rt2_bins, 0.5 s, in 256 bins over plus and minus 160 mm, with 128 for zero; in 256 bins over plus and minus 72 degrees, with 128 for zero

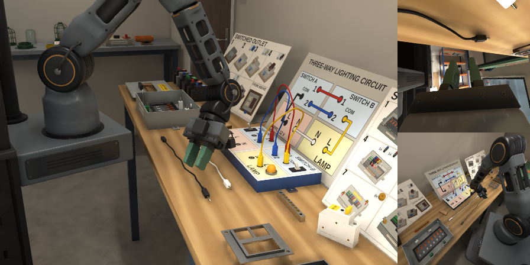R 257 -280 73, -61 -23 -76, 37 -93 -1, 23. Base. Camera -266 -1045 492, 54 77 -35, 82 -57 1

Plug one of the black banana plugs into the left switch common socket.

0 137 134 133 123 137 184 193 128 128 128
